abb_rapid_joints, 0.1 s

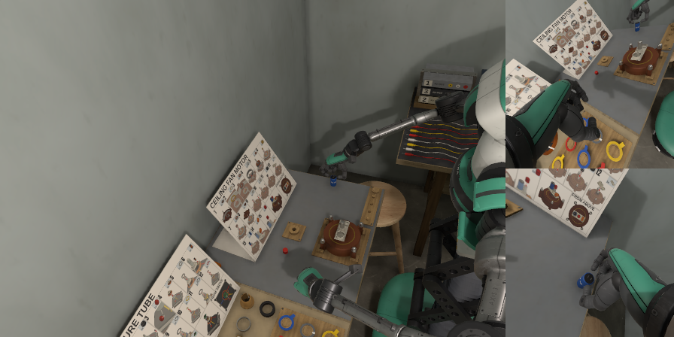R joints 28 51 -52 86 39 -36 41, 509 -263 40, -1 17 -99, 100 0 -1, 20, tips 16 22 107, 17 71 108, 6 43 74, -10 41 66, -21 39 60. L joints 95 87 -118 108 110 -35 -28, 402 321 187, -11 -15 -98, -81 58 1, 22, tips 16 -22 107, 17 -72 107, 6 -44 74, -10 -40 66, -22 -39 60. Torso joints 360. Base. Camera 238 836 1235, 37 -62 -70, -91 -39 -13
T_ROB_R: MoveAbsJ [28.1,51.0,-52.2,86.2,39.5,-36.2,41.1], vmax, fine, tool0;
T_ROB_R: g_MoveTo 20.1;
T_ROB_R: Set_thumb [16.4,22.3,106.6];
T_ROB_R: Set_index [16.8,71.5,107.6];
T_ROB_R: Set_middle [6.1,43.3,74.1];
T_ROB_R: Set_ring [-9.6,40.6,66.4];
T_ROB_R: Set_little [-21.0,38.7,59.8];
T_ROB_L: MoveAbsJ [95.2,87.1,-118.1,108.3,110.5,-35.2,-28.1], vmax, fine, tool0;
T_ROB_L: g_MoveTo 21.6;
T_ROB_L: Set_thumb [16.2,-21.5,106.6];
T_ROB_L: Set_index [16.6,-72.3,107.4];
T_ROB_L: Set_middle [6.3,-43.9,73.9];
T_ROB_L: Set_ring [-9.8,-40.3,66.3];
T_ROB_L: Set_little [-21.6,-39.0,59.7];
Set_torso [360.1];
Set_base [0.0,0.0,0.0];

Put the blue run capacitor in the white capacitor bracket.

T_ROB_R: MoveAbsJ [27.7,49.5,-52.5,84.0,38.7,-34.8,40.8], vmax, fine, tool0;
T_ROB_R: g_MoveTo 13.7;
T_ROB_R: Set_thumb [17.4,27.3,106.6];
T_ROB_R: Set_index [17.8,66.5,107.6];
T_ROB_R: Set_middle [6.1,43.2,74.0];
T_ROB_R: Set_ring [-9.6,40.7,65.8];
T_ROB_R: Set_little [-21.2,39.1,59.4];
T_ROB_L: MoveAbsJ [95.2,87.2,-118.1,108.4,110.5,-35.3,-28.1], vmax, fine, tool0;
T_ROB_L: Set_thumb [16.7,-21.6,106.6];
T_ROB_L: Set_index [16.5,-72.3,107.3];
T_ROB_L: Set_middle [6.3,-43.7,73.5];
T_ROB_L: Set_ring [-9.9,-40.3,65.7];
T_ROB_L: Set_little [-21.4,-39.0,59.8];
Set_base [0.0,-0.2,0.0];
